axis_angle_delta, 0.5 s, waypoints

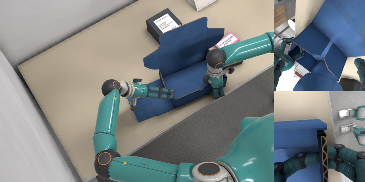R 425 -77 805, -6 1 -100, -99 14 6, 0, tips 0 -7 127, 12 8 129, -12 9 129. L 517 130 889, -10 -75 -65, 81 31 -49, 126, tips 0 75 145, 12 -74 146, -12 -73 147. Base. Camera -159 493 2315, 44 -18 -88, -52 -85 -9

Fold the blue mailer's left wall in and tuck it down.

right position: -0.2 -0.1 -0.9; rotation: -0.33 0.92 -0.20 0.5; thumb: 0.0 1.3 -0.9; index: 0.0 -1.3 -0.6; middle: 0.0 -1.3 -0.7
left position: 0.9 1.7 0.0; rotation: -0.33 0.94 -0.05 0.2; thumb: 0.0 0.0 0.0; index: 0.0 0.0 0.0; middle: 0.0 0.0 0.0
base: 0.0 0.0 0.0
